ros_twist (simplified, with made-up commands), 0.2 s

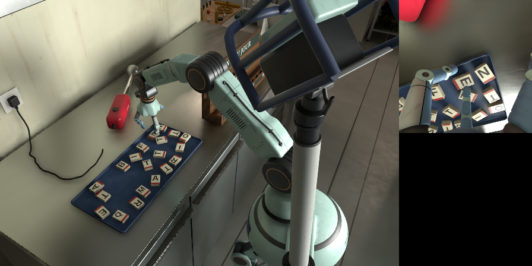R 559 -267 42, 8 -6 -100, -92 -40 -5, 104, tips 0 -26 146, 98 57 127, -34 23 148. Base. Camera 24 723 971, 22 -72 -66, -96 -29 -1

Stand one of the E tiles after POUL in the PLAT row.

twist: {linear: {x: -0.053, y: -0.015, z: 0.026}, angular: {x: 0.21, y: 0.30, z: 0.00}}
gripper: {position: 0.102}
thumb: {thumb_x: 0.000, thumb_y: 0.000, thumb_z: 0.000}
index: {index_x: 0.000, index_y: 0.000, index_z: 0.000}
middle: {middle_x: 0.021, middle_y: -0.027, middle_z: -0.011}
cmd_vel: {linear: {x: 0.000, y: 0.000}, angular: {z: 0.00}}
